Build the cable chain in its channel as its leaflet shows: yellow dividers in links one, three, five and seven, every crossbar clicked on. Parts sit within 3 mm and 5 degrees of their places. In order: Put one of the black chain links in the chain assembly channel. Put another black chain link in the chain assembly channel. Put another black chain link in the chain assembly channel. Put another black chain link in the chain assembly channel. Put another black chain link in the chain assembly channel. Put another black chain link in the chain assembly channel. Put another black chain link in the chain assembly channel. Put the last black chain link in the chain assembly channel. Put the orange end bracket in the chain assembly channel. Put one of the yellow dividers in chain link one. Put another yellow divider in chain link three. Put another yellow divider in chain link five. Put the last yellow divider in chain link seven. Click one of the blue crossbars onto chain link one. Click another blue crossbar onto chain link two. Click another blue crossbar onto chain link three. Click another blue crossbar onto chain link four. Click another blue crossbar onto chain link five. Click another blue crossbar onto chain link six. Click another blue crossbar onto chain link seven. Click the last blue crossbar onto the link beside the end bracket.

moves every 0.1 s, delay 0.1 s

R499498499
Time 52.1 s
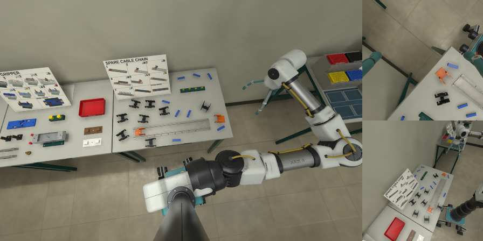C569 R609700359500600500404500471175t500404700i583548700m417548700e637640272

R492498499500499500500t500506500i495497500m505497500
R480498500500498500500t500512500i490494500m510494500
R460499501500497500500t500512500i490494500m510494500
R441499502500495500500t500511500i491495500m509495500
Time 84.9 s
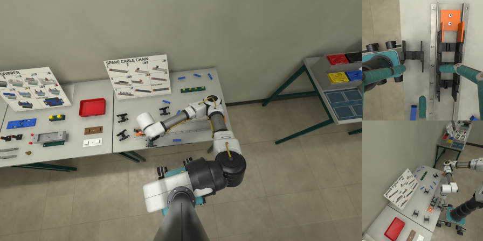C569 R454759314501600501538499592074t500456699i538522699m463521699e539698344

R491513486
R496508493499501501500
hold
hold
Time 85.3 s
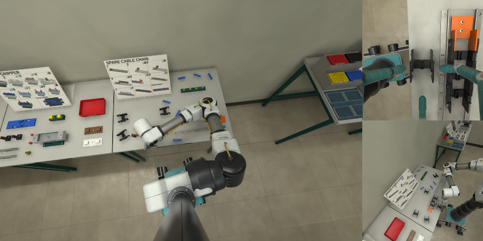C569 R453762311500600500539500592074t500456699i538522699m463521699e537700343

R499499498500500500500
hold
hold
R499504498
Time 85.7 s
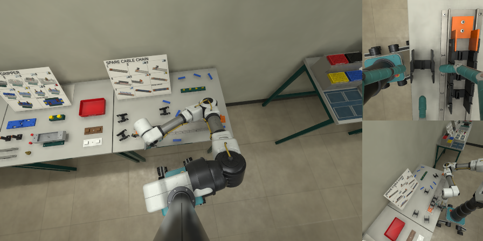C569 R452762310500600500539500592074t500456699i538522699m463521699e537700342

R499509498
R499514498
R499516498
R500516499
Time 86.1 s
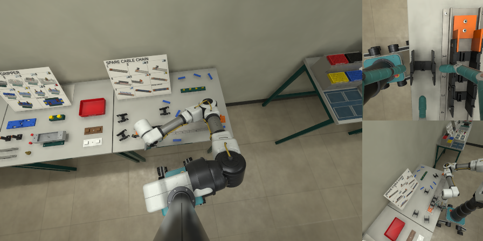C569 R452765310500600500539500592074t500456699i538522699m463521699e537702342

R500514499t500503500i498499500m502499500
Ri496498500m504498500
Rt500507499i491494499m509495499
Rt500501500i499499500m501500500
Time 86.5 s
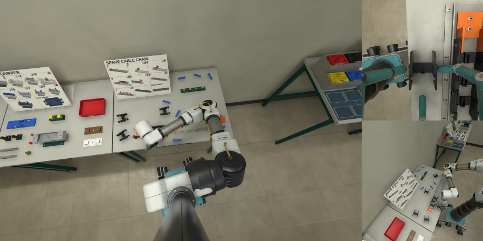C569 R452769310500600500539500592064t500460699i533519699m467519699e538703341

Rt500506500i494496499m505497500
Rt500510499i490494498m510494499
Rt500512498i486492497m513492497
Rm509495498
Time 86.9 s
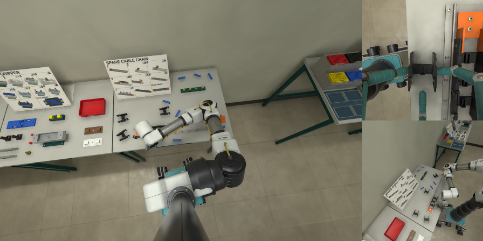C569 R452769310500600500539500592051t500465699i529520699m478512697e538703341

Rt500512498i488486497m507496499
Rm504498500
Ri490484497
hold
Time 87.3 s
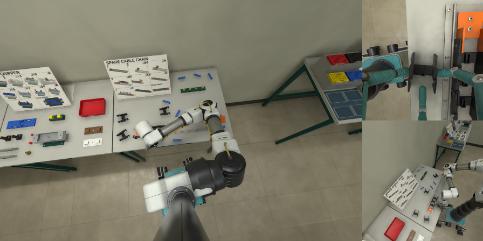C569 R452769310500600500539500592045t500466698i527521699m484509696e538703341

R499497499
R499488499
R500477499500497500500
R501469501500482500500
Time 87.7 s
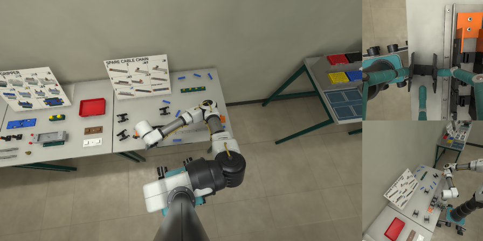C569 R452767310500600500539500592045t500466698i528520699m484509696e538702341

R503467503500464500500i490483497e501469516
R507471509500446500500e506462519
R511477513500435500500e513460519
R515484518500429499500
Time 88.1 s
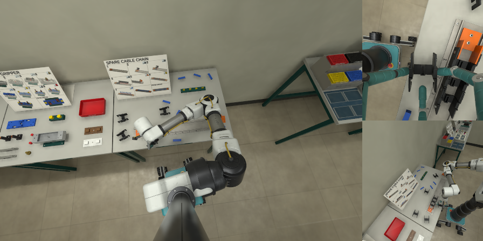C569 R454758313500600500492500600046t500465699i529519699m484509696e539692346

R517489520500426500500
R518492521500425500500
R518495522500425500500
R518497522500425499500
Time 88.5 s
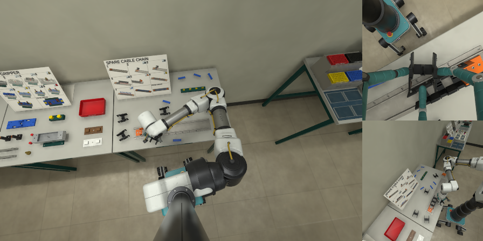C569 R460755319500600500423500564046t500465699i529519699m485509696e546682350

R518498522500425499500e524473506
R518499522500425499500e523473505
R518500522500425500500e525473504
R519502522500425500500
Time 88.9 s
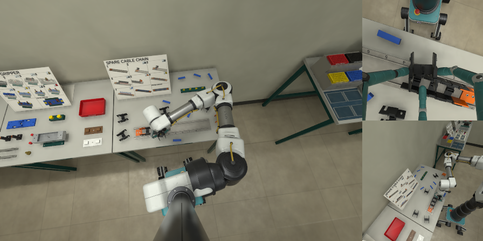C569 R465755327500600500401500488046t500465699i530519699m485509696e553674352

R518503522500426500500
R516505520500431499500
R513507517500439499500
R509510511500452499500
